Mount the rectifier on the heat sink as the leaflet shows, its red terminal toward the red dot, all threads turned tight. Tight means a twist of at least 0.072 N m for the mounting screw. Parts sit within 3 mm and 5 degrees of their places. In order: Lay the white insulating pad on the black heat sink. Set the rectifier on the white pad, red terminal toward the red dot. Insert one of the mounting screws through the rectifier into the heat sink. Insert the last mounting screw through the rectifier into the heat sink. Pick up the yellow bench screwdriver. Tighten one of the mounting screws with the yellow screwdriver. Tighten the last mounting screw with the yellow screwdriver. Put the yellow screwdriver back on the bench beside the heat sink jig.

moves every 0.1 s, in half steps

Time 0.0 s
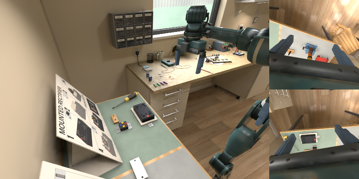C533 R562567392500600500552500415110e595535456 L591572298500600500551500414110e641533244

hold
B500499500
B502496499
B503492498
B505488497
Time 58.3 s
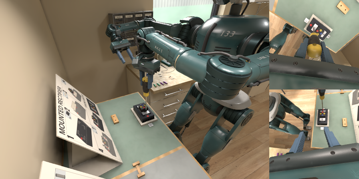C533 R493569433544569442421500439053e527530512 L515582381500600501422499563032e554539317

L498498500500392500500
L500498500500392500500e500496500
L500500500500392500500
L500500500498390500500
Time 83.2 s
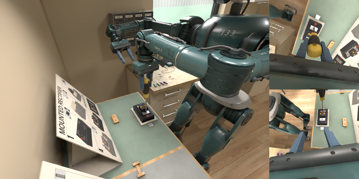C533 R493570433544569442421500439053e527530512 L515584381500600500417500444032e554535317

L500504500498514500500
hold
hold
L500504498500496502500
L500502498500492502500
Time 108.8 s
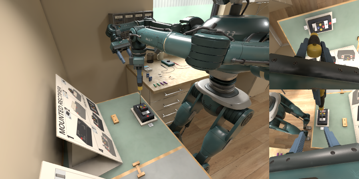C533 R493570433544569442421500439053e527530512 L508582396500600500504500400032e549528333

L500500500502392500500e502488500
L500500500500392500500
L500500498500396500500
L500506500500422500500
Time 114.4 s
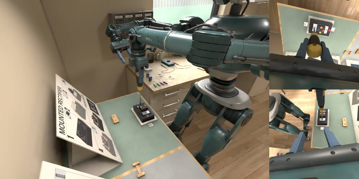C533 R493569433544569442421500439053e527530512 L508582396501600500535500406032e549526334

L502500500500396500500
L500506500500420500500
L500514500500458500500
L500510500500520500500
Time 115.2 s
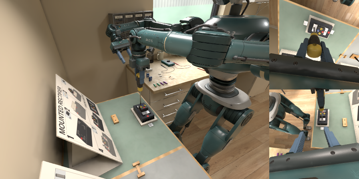C533 R493570433544569442421500439053e527531512 L508584396500600500538500408032e549527333

L498504500500604500500e498508500
L498504500500604500500
L500504500500600500500
L500504500500586500500e500502500
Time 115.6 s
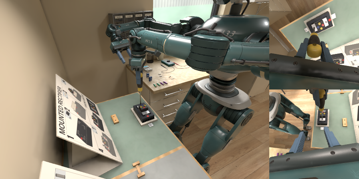C533 R493569433544569442421500439053e527530512 L508584397500600500464500407032e549529333

L500504500500570500500
L500504500500564500500
L500504500500562500500
L500504500500562500500
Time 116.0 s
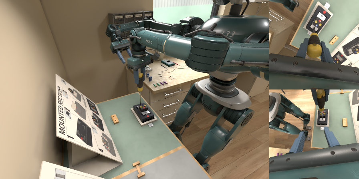C533 R493569433544569442421500439053e527531512 L508584397500600500424500435032e549529333

L500504500500558500500
L500504500500536500500
hold
hold
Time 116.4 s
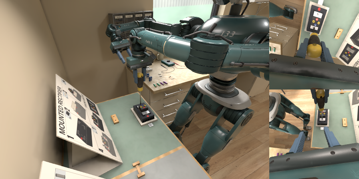C533 R493569433544569442421500439053e527531512 L508584397500600500410500457032e549530333

L498504500500498500500
L498504500500494500500
L500500500
L500494500500498502500
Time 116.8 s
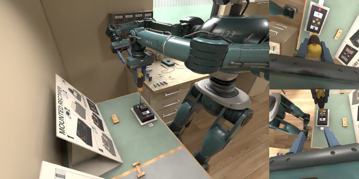C533 R493570433544569442421500439053e527531512 L508584397500600500411500454032e549530333

L500484500
L500476500
L500464502e503476504
L499456506505498503500e504474499
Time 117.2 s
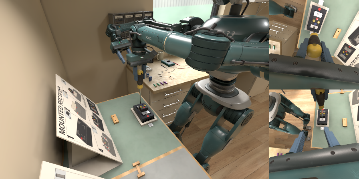C533 R493569433544569442421500439053e527530512 L508580397500600500411500454032e549527333

L495466527521494515500e506494479
L491490552539490526500e509516458
L487514575555484537500
L485526586567480543500
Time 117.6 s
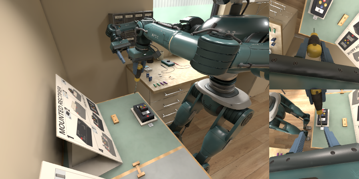C533 R493569433544569442421500439053e527530512 L506576408480594526416497446032e551530326

L490522571557484537500
L496514547537490524500
L500506524518496511500
L501502508
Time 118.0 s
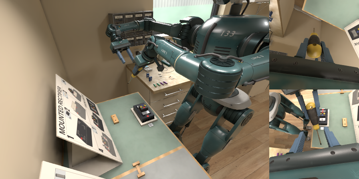C533 R493570433544569442421500439053e527530512 L505579419460577550421499438032e552541320

hold
hold
R505508493
R512516486
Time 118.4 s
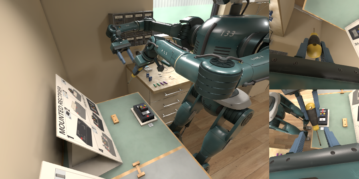C533 R493570432544569442421500439053e527530512 L505579419460577550421499438032e552541320

R520530476
R525540469
R526542465
R526540465
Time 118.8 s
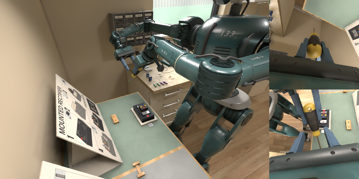C533 R498578426544569443421500439053e526532511 L505579419460577550421499438032e552541320

R523534471
R519528478
R511518484
R508510490
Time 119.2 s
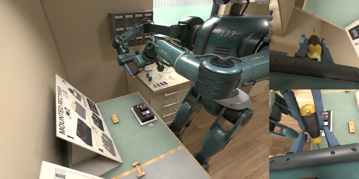C533 R503584420544569443421500439053e524533510 L505579419460577550421499438032e552541320

R503506495
hold
R500500500
R500500500500500500492
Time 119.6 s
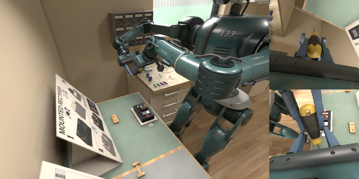C533 R503585420544569443421500439052e524533509 L505579419460577550421499438032e552541320

hold
R500500500500500500492
hold
R500500500500500500492
